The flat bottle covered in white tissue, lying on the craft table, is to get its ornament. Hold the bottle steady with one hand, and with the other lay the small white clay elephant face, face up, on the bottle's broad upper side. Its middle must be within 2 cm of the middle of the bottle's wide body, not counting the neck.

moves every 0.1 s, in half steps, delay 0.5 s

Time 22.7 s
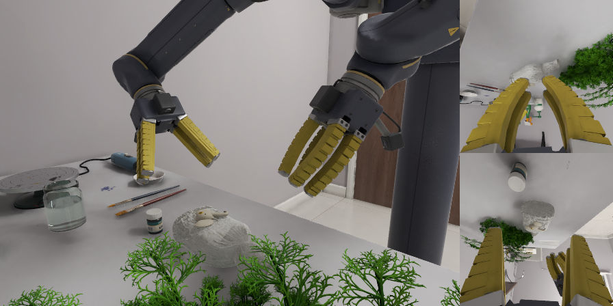C513 R476537376541577451577500564110e522445388 L523536355444582491514499401023e624445329

done
